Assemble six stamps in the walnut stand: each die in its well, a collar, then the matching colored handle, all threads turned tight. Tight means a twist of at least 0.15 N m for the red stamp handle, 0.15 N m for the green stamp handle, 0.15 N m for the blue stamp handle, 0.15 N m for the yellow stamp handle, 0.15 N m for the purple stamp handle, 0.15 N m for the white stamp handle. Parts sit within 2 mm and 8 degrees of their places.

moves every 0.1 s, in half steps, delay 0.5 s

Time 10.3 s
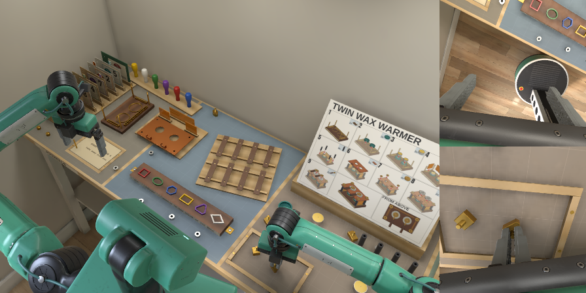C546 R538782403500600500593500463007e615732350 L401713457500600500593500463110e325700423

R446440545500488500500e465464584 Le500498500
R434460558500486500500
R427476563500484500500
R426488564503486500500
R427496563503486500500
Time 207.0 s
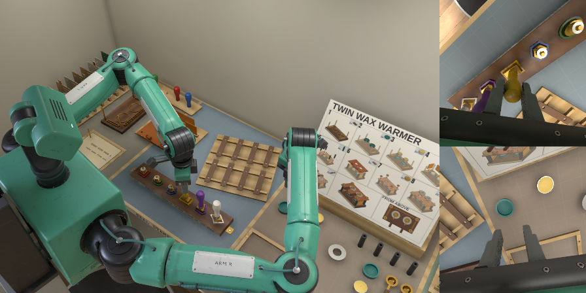C546 R554754452500600500570500429032e538718361 L467767462499600500511500599025e417701539

L497500501500598500500
L499500502501598498500
L499500502501596498500
L497500501501596498500
L497500501501596498500
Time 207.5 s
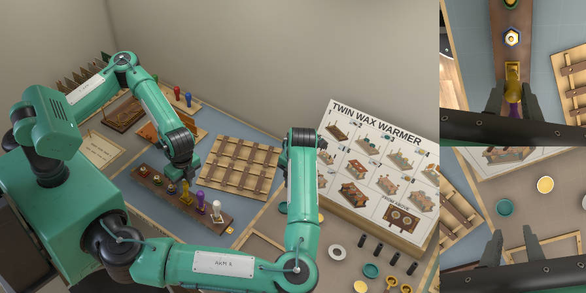C546 R554754452500600500570500429032e538718361 L467767462499600500586500551025e417705540

L499500502501592498500
L499500502502586501500
L499500502503564499500
L497500501501542498500
L497500501501532498500
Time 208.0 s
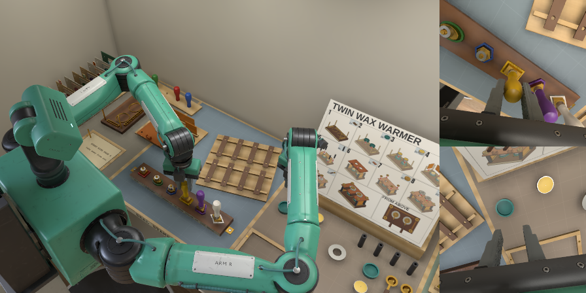C546 R554754452500600500570500429032e538718361 L467768462500600500589500454025e417709541

L497500501501530498500e501498498
L499500502501530498500
L499500502501530498500
L499500502501530498500
L499500502501528498500
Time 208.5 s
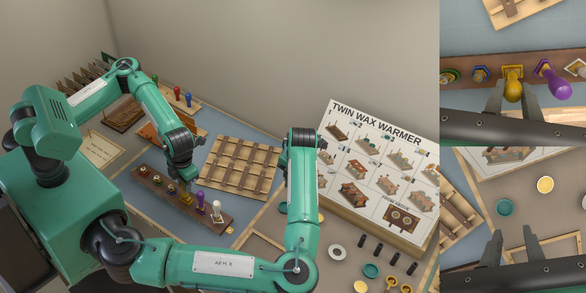C546 R554754452500600500570500429032e538718361 L467768462500600500558500418025e417711541

L499500502501522498500
L497498501500500500500
hold
hold
hold
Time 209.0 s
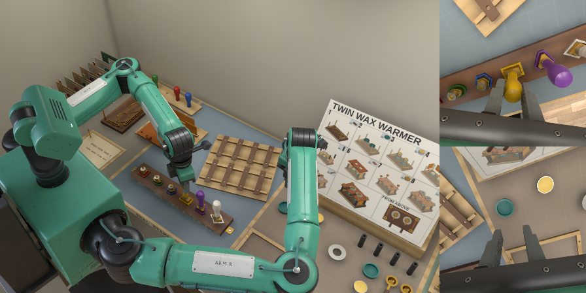C546 R554754452500600500570500429032e538718361 L467768462500600500531500405025e417711541

hold
L496498498500500500513
hold
hold
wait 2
L497482501
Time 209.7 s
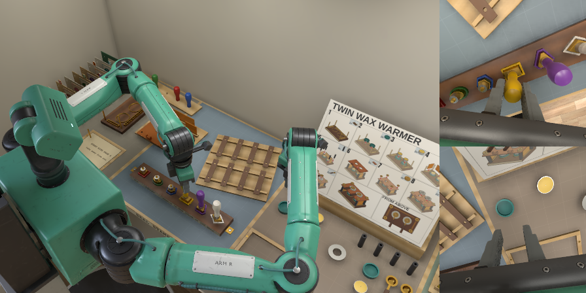C546 R554754452500600500570500429032e538718361 L467768462500600500533500406025e417711541

L497458501
L496448521500496500500
L495452554500492500506
L493468582500490500500
L492484597500486500500
L493494600500484500500
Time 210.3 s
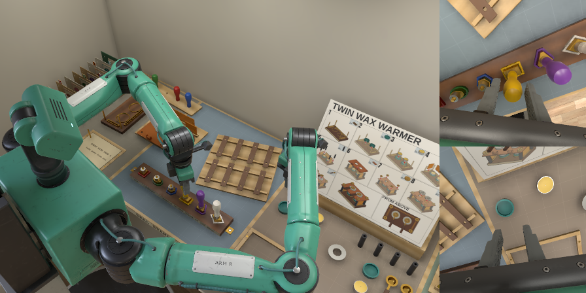C546 R554754452500600500570500429032e538717361 L467763462500600499533500406038e417709541

L495498601500482500500
L495498601501482498500
L492498602503482499500
L492498602502480501500
L494498603500478500500e446502521
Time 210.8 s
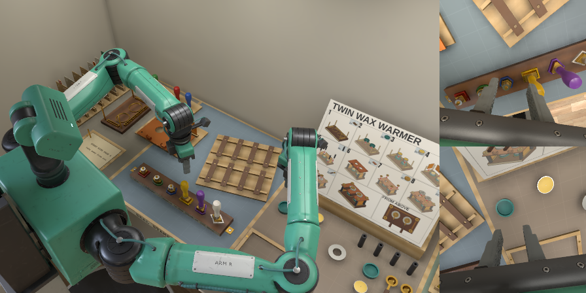C546 R554754452500600500570500429032e538718361 L466756484500600499543499410044e402707551

L495498601500480500500e450498517
L495498601501480498500
L493498600501480498500
L492498602502480501500
L492498602502480501500
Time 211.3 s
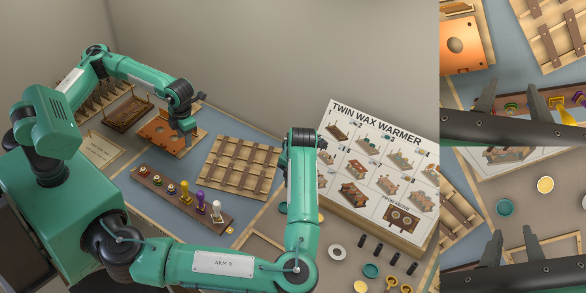C546 R554754452500600500570500429032e538718361 L465756512500600499560500420044e385709560

L495498601500480500500
L495498601501480498500
L493500600503480499500
L493502600502482501500
L495504601500482500500
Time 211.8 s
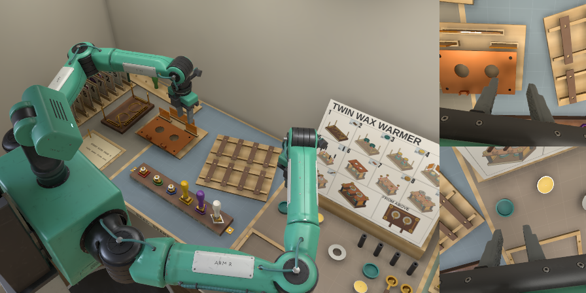C546 R554754452500600500570500429032e538718361 L464756538500600500573500431044e374710563

L495514597501482498500
L494526585503486499500
L495534561502490501500
L498538535500492500500
L498526512501494498500
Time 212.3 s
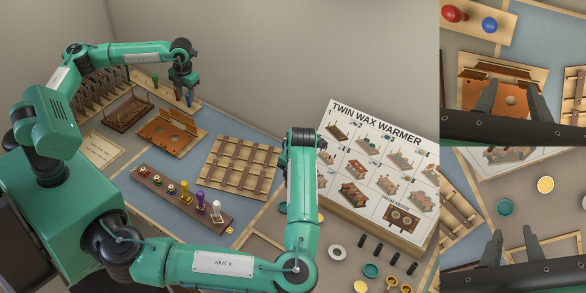C546 R553754452500600500570500429032e538718361 L464757566500600499584500446044e371711564

L497510501
L498500499
hold
hold
hold
